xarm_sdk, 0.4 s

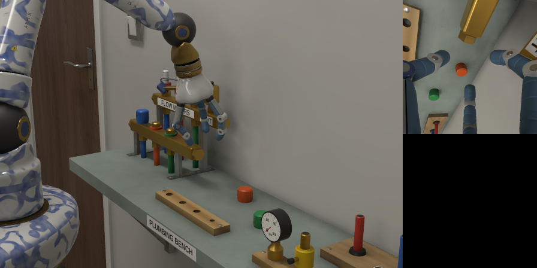R 479 -194 142, 22 -12 -97, 82 -51 25, 60, tips 0 -38 147, 33 19 146, -33 19 146. Base. Camera -685 -931 541, 81 52 -28, 54 -84 0
arm.set_servo_cartesian([478.9, -194.0, 141.7, 165.6, -0.6, 58.2])
arm.set_gripper_position(360)
arm.move_thumb(0.0, -38.1, 146.6)
arm.move_index(33.2, 19.0, 146.4)
arm.move_middle(-32.8, 19.0, 146.2)
base.move(0.0, 0.0, 0.0)

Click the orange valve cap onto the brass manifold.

arm.set_servo_cartesian([468.2, -265.1, 112.1, 164.6, -0.3, 56.0])
arm.set_gripper_position(361)
arm.move_thumb(0.0, -37.6, 146.7)
arm.move_index(32.9, 18.6, 146.5)
arm.move_middle(-32.9, 18.9, 146.5)
base.move(0.0, -0.1, 0.0)
